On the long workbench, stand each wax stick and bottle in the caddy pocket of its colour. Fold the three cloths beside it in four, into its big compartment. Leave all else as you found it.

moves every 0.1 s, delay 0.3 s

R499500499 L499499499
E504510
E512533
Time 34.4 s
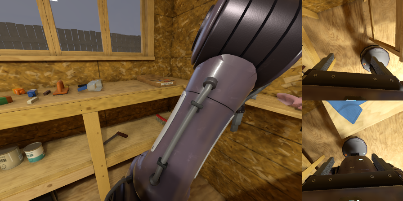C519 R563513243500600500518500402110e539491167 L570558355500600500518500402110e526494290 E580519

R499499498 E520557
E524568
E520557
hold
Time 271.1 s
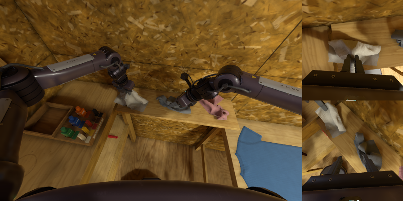C552 R532626349461585536572503569060e618556279 L465637375508597523593502462011e413553304 E500552

L496476498502502500500
L497479499502502500500
L497484499501502501500
L498487499501502500500
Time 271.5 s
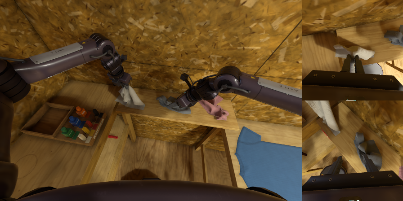C552 R532627349462585536572503569060e618557279 L463623375509596525590503457011e408547302 E500552

L499490498
L498494498
hold
hold
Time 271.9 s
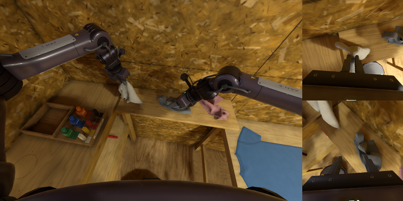C552 R532627349462585536572503569060e618557279 L462616375510596527589504455011e407544301 E500552

hold
hold
hold
hold
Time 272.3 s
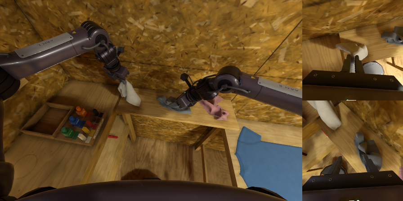C552 R532627349462585536572503569060e618557279 L462614375510596527589504454011e406544301 E500552

hold
L500500499
hold
hold
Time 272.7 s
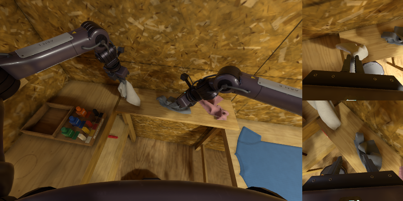C552 R532627349462585536572503569060e618557279 L462614375510596527589504454011e406544301 E500552

L499499498
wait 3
R498499498501500501495 L500499499
R496499498502501501500 L501498499
R492499498505503502500 L502497498501499500500
R488499497508504503500 L503496498501497500500
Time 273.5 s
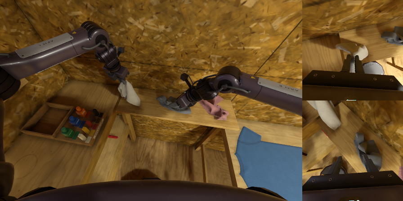C552 R532627349461585537572503569060e618557279 L462615375510596527589504454011e406544301 E500552

R484498496510505504500 L504495498500497500500e506494502
R481497497512506506500 L505494498500497500500e508491503
R479497497514507507500 L506492498500495500500e508493503
R477497496515507507500 L508491498500494499500e510491504
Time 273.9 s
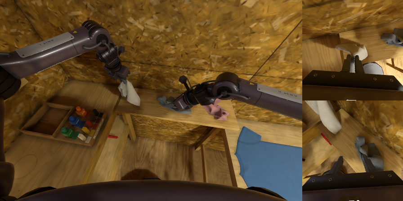C552 R528627348460579546575499566055e619558277 L463613375509596528590504457011e407544301 E500552

R477497495516507507500 L509492498500494499500e510489503
R477496495516507507500e492518505 L509490498501494500500e511487503
R478496496515507506500e488521509 L509489497501493500500e512486503
R480496497514507506500e483530508 L510489498500493499500e513486502
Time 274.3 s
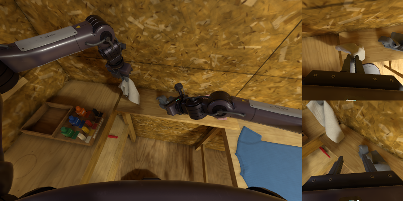C552 R518625347459563566582494557055e619563276 L466610375508595529593503464011e409539302 E500552

R481496498514507507500e477539508 L511489498500493499500e514486503
R481496500514507507500e470542510 L512487498501492499500e516486503
R481496503515508506500 L512487498501491499500e516486502
R481495505516508507500 L511487498501491499500e517485502
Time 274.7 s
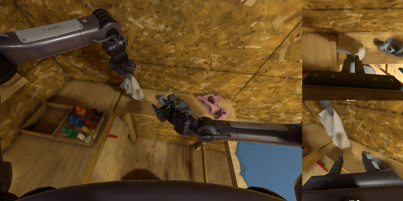C552 R509624346462544581588491546055e615574278 L471605374505595530597503474011e414532302 E500552

R480494506517508507500 L511488498500492499500e517488502
R480494506517508507500e455538499 L510489498500493499500e516491502
R480494506516508507500e457541487 L509490497500494500500e515491501
R481494506516508507500e458537482 L509490497501494500500e514491500
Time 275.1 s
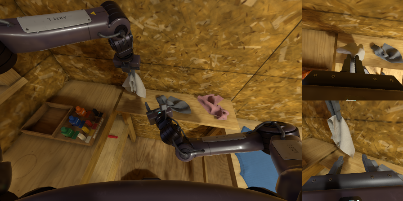C552 R501623348468521592594491534055e599590284 L477600374503595532599501487011e420526303 E500552

R482495505516508507500e458531482 L508492497501495500500e512494501
R484495504514507507500e459524483 L506493498500496500500e510497502
R486496503512506505500e464517485 L505494499500496499500e509499502
R488497503510505504500e469513486 L504496499
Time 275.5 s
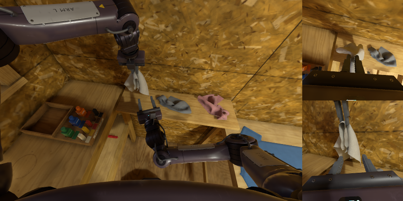C552 R492621351479495598598494520055e580607280 L481596373500595532600501497011e425521302 E500552

R492498501507503503500e476510488 L503497499500498500500
R495499500504502502500e485506492 L503497498
R498499499502501501500e491503496
hold
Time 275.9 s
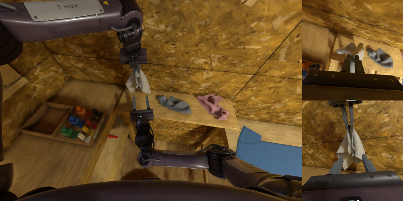C552 R486620353489477597599499511055e564616273 L483594374499595532600500502011e428519303 E500552

hold
hold
hold
hold
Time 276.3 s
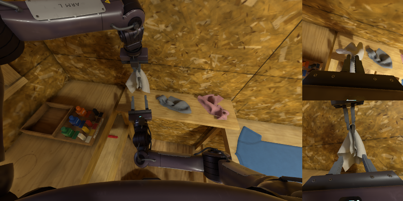C551 R485619353491474596600500510055e560617270 L483593373499595532600500503011e429519303 E500552

R501499499
R502499499
hold
hold
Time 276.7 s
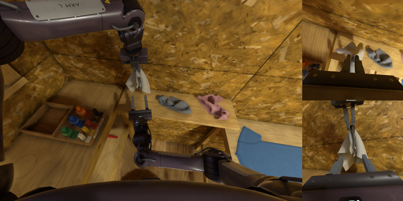C552 R485619353490474596600500510055e560617270 L483593373499595532600500503011e429519303 E500552

hold
hold
hold
hold
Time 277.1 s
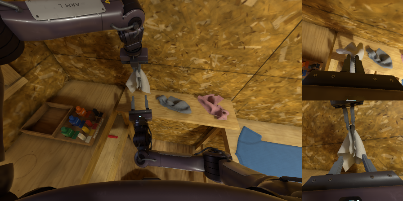C552 R485619353490474596600500510055e560617270 L483593373499595532600500503011e429519303 E500552

hold
hold
hold
hold
